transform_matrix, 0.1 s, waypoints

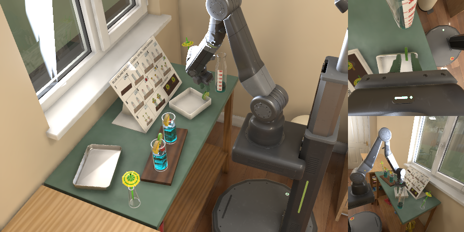R 408 -198 88, -10 -26 -96, -94 35 0, 26. Base. Camera -104 1158 1220, 34 -66 -67, -91 -41 -6
matrix: -0.332 -0.938 -0.095 0.408 -0.901 0.345 -0.261 -0.198 0.278 -0.001 -0.961 0.088; gripper: 0.026
base: 0.000 0.000 0.000

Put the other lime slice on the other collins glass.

matrix: -0.331 -0.939 -0.095 0.407 -0.902 0.344 -0.261 -0.198 0.278 -0.001 -0.961 0.063; gripper: 0.023
base: 0.000 -0.001 0.000
